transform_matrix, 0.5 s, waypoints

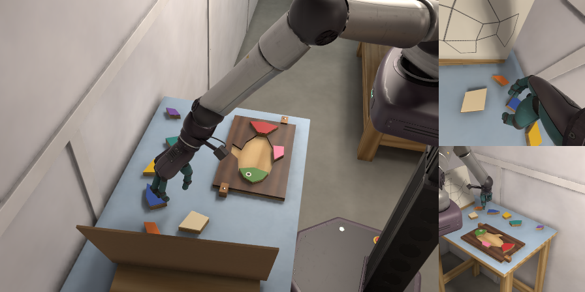R 553 350 80, -1 -1 -100, 57 82 -1, 43, tips 15 18 124, 23 76 125, 6 76 125, -10 40 66, -21 39 60. Base. Camera 204 923 909, 26 -66 -71, -92 -38 1
matrix: -0.820 0.573 -0.006 0.553 0.573 0.820 -0.006 0.350 0.001 -0.009 -1.000 0.080; gripper: 0.043; thumb: 0.015 0.018 0.124; index: 0.023 0.076 0.125; middle: 0.006 0.076 0.125; ring: -0.010 0.040 0.066; little: -0.021 0.039 0.060
base: 0.000 0.000 0.000

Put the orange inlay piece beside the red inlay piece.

matrix: -0.712 0.702 -0.001 0.583 0.702 0.712 -0.003 0.439 -0.002 -0.003 -1.000 0.054; index: 0.024 0.077 0.125
